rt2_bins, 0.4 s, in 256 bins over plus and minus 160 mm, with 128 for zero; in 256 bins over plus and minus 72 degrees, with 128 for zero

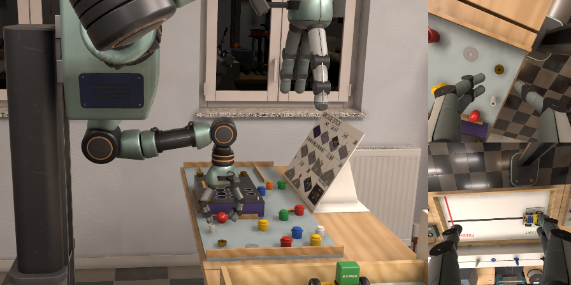R 326 -396 536, 0 0 -100, 0 100 0, 126, tips 0 -75 146, 12 74 147, -12 74 147. L 306 276 95, 0 0 -100, -96 -29 0, 50, tips 0 34 145, 12 -33 147, -12 -33 146. Base. Camera 102 -1175 649, 12 97 -23, 99 -12 2

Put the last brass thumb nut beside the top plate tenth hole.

0 130 126 127 128 128 128 0 128 128 128 128 128 128 128 128 128 129 127 128 128 128 128 154 128 128 128 128 128 128 128 128 128 128 128 128
